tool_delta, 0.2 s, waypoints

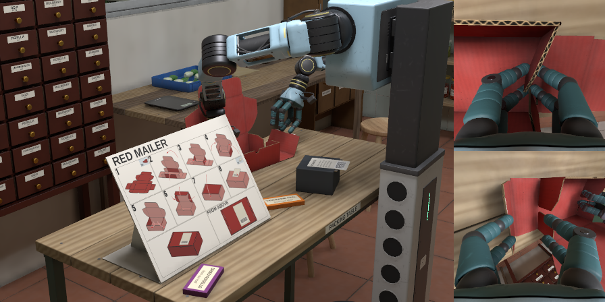R 179 647 2110, -39 84 -37, -61 -54 -58, 42, tips 18 -30 130, 19 28 131, -19 28 131, -19 -30 130. L -23 719 1909, 12 99 -13, -72 0 -69, 0, tips 19 9 131, 19 -6 131, -19 -6 130, -19 8 130. Base. Camera 739, 0 33 94, 100 1 0

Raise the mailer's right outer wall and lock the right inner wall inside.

R500501506498500500503t500500501i500502500m500501500r500500501 L500499510501502500500t500490496i500510495m500511496r500487495 B500500500
